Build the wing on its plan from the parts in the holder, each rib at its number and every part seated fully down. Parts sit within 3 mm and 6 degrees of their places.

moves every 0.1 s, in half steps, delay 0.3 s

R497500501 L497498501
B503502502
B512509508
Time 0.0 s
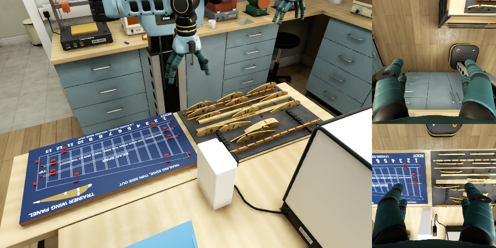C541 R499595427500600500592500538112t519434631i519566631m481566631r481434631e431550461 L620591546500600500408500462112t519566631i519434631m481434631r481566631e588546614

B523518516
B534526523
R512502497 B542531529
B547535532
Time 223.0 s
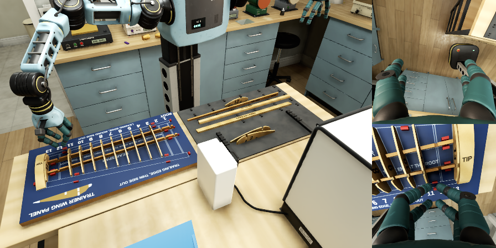C541 R394634391498600503402499481009t519488630i519513630m481511630r481488630e402551460 L650591544500600500417500444112t519566631i519434631m481434631r481566631e605546605

R638500523500530498500
R638500521500530498500
R638500521500530498500
R638500521500528498500
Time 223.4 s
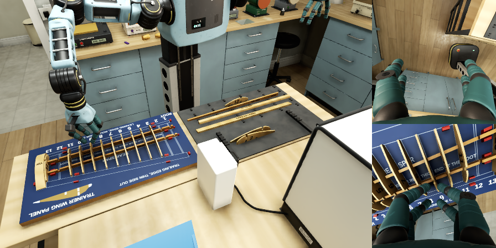C541 R418634395499600502400499499011t519486631i519514631m481513631r481487631e402549462 L650591544500600500417500444112t519566631i519434631m481434631r481566631e605546605

R638498521498528498500
R636498523498530498500
R636500523498530498500
R636500523500530498500
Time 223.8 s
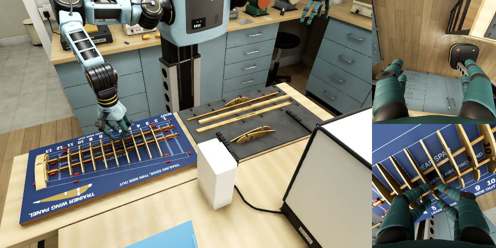C541 R442634398499600503401499516012t519486631i519514631m481514631r481487631e404552457 L650591544500600500417500444112t519566631i519434631m481434631r481566631e605546605

R638500521500530498500
R636500521500530498500
R636500521498530498500
R636498523498530500500
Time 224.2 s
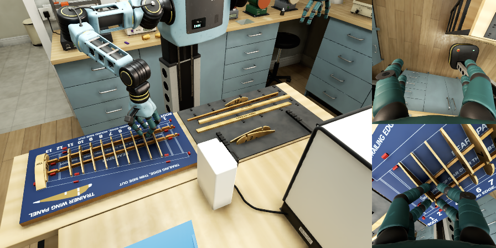C541 R468634402500600502406499535012t519486631i519514631m481514631r481487631e410565446 L650591544500600500417500444112t519566631i519434631m481434631r481566631e605546605

R638498523498530500500e597570441
R638498523498530500500e607558445
R636500521498528500500e614552452
R636500521498528500500
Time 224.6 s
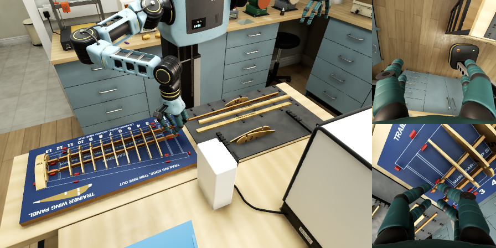C541 R489634405501600502413500549012t519486631i519514631m481514631r481487631e420575438 L650591544500600500417500444112t519566631i519434631m481434631r481566631e605546605

R636500523498528498500
R636498523498530498500
R636498523498530498500
R636498523498530500500
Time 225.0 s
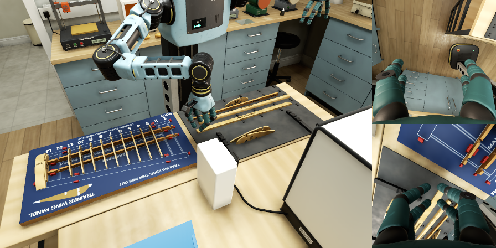C541 R513634409500600501422499563012t519486631i519514631m481514631r481487631e439585429 L650591544500600500417500444112t519566631i519434631m481434631r481566631e605546605

R636500523498528500500
R634500523498528500500
R634500521498528498500
R632498520498530498500
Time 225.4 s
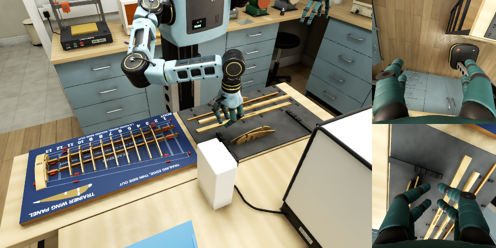C541 R537634412500600501435500576012t519486631i519514631m481514631r481487631e462590426 L650591544500600500417500444112t519566631i519434631m481434631r481566631e605546605

R625498519498530498500
R613500517498528498500
R597500514498524498500
R579502511498518498500
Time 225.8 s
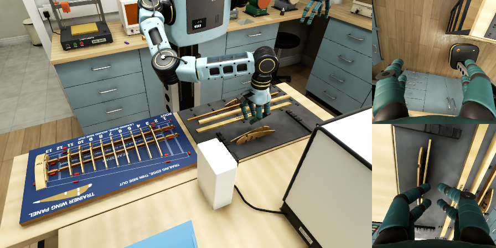C541 R561634416499600500449499586012t519486631i519514631m481514631r481487631e486589429 L650591544500600500417500444112t519566631i519434631m481434631r481566631e605546605

R561512508
R546520506
R530522503498502498500
R518516501
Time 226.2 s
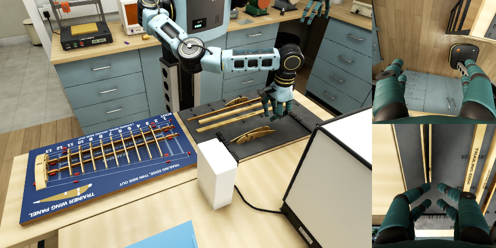C541 R579634419499600500462499593012t519486631i519514631m481514631r481487631e505583438 L650591544500600500417500444112t519566631i519434631m481434631r481566631e605546605

hold
R500504500
hold
hold
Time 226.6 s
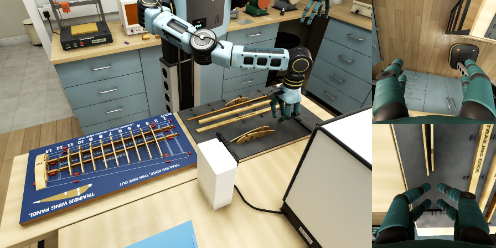C541 R586638420500600500464500593012t519486631i519514631m481514631r481487631e513580445 L650591544500600500417500444112t519566631i519434631m481434631r481566631e605546605

hold
hold
hold
hold
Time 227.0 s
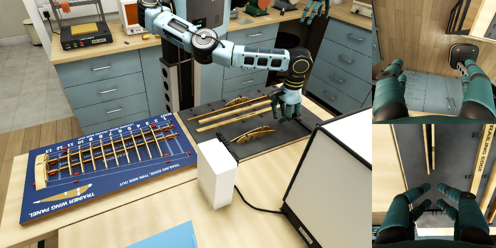C541 R587638420500600499464501593012t519486631i519514631m481514631r481487631e514580446 L650591544500600500417500444112t519566631i519434631m481434631r481566631e605546605

R494498501
R492498501
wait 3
R496512501
R495528503500502500500
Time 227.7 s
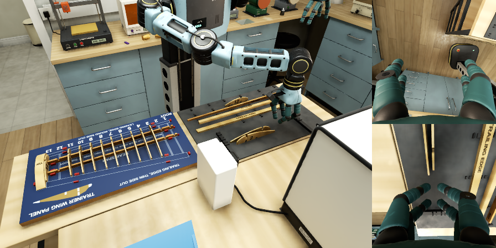C541 R586638420500600499464501593012t519486631i519514631m481514631r481487631e513580445 L650591544500600500417500444112t519566631i519434631m481434631r481566631e605546605

R495540503
R497542504
R498536502
R496528501
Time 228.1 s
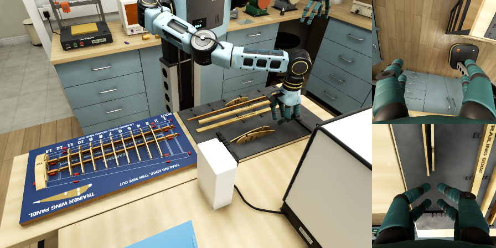C541 R586640420500600499464501593012t519486631i519514631m481514631r481487631e513581445 L650591544500600500417500444112t519566631i519434631m481434631r481566631e605546605

R494516501
R490506500
R487500496
R481498495
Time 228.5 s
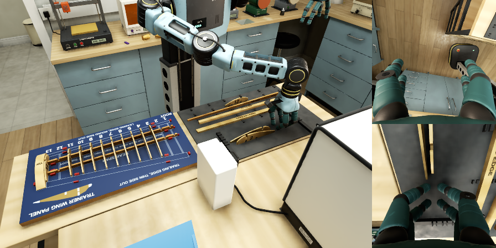C541 R586647420500600500465500594012t519486631i519514631m481514631r481487631e515583448 L650591544500600500417500444112t519566631i519434631m481434631r481566631e605546605

R479498494
R477498494
R477498494
R477498492
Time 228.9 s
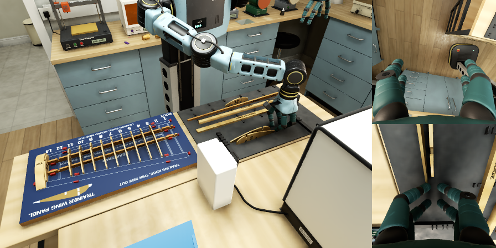C541 R585648419500600499465501594012t519486631i519514631m481514631r481487631e513584446 L650591544500600500417500444112t519566631i519434631m481434631r481566631e605546605

R481500495
R485500495
hold
R492498499
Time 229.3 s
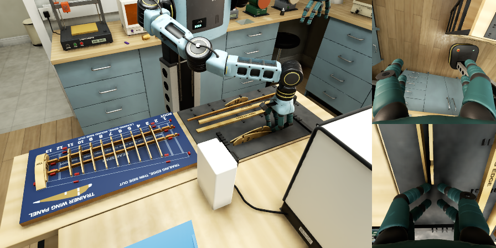C541 R581648418500600499465501594012t519486631i519514631m481514631r481487631e508586442 L650591544500600500417500444112t519566631i519434631m481434631r481566631e605546605

hold
R496498501
hold
hold
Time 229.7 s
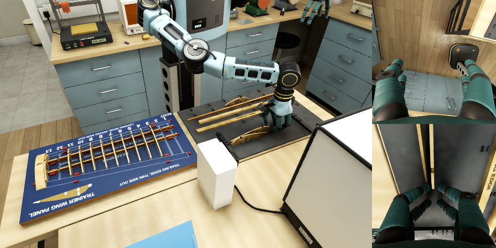C541 R580648417500600499465500594012t519486631i519514631m481514631r481487631e506587441 L650591544500600500417500444112t519566631i519434631m481434631r481566631e605546605

R498492502
R498486502
R496478501
R490474498
R475476492
R460482485
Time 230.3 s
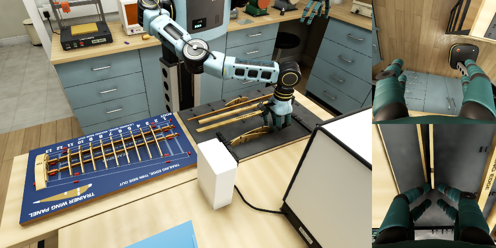C541 R580647417500600499465500594012t519486631i519514631m481514631r481487631e506587441 L650591544500600500417500444112t519566631i519434631m481434631r481566631e605546605

R454490482
R454496484
R464500488
R473500491
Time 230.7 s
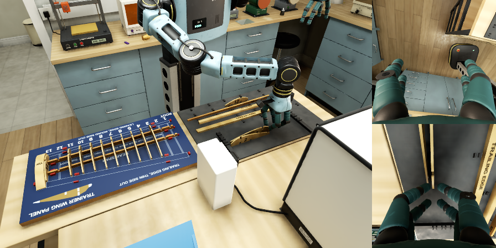C541 R577643416500600499465501594012t519486631i519514631m481514631r481487631e503586438 L650591544499600500417500444112t519566631i519434631m481434631r481566631e605546605

hold
R492500499
hold
hold
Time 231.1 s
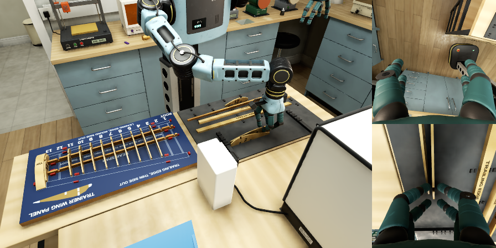C541 R570643413500600499465501594012t519486631i519514631m481514631r481487631e496588434 L650591544500600500417500444112t519566631i519434631m481434631r481566631e605546605

Rt500505500i500495500m500495500r500505500
hold
Rt500505500i500495500r500505500
Rt500505500i500495500m500495500r500505500
Rt500505500i500495500m500495500r500505500
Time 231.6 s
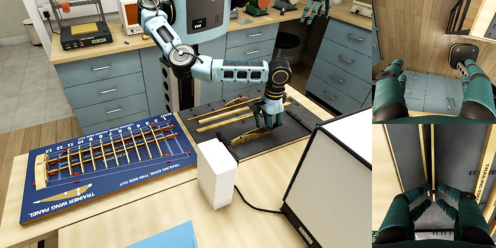C541 R570643413500600499465500594010t519487631i519513631m481513631r481487631e496588434 L650591544500600500417500444112t519566631i519434631m481434631r481566631e605546605

Rt500500499i500500499m500495500
Rt500508495i500486493m500489494r500512494
Rt500517490i500474484m500478486r500522486
Ri500474484m500479486r500522485
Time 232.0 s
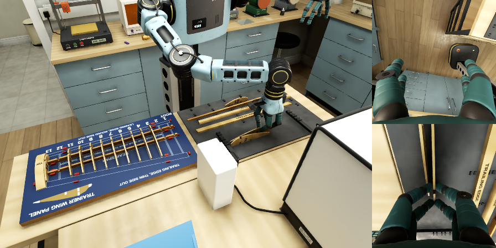C541 R570643413500600499465500594001t519492632i519509632m481508631r481493631e496588434 L650591544500600500417500444112t519566631i519434631m481434631r481566631e605546605

Rt500515493i500476487r500520487
Rm500480488
Ri500476486
Rt500515492m500479487r500522486
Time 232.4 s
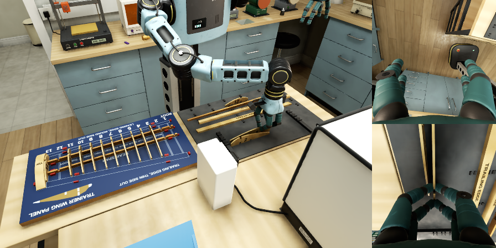C541 R570643413500600500465500594000t519493630i519508631m481505630r481496630e496588434 L650591544500600500417500444112t519566631i519434631m481434631r481566631e605546605

hold
Rt500516491i500475484m500478486r500523485
Ri500474484m500477485r500524484
R496496501t500517491i500473483
R496488501m500476485r500525484
R496474499i500472482m500475484r500525483
R498462500t500518490m500475483r500526482e504492501
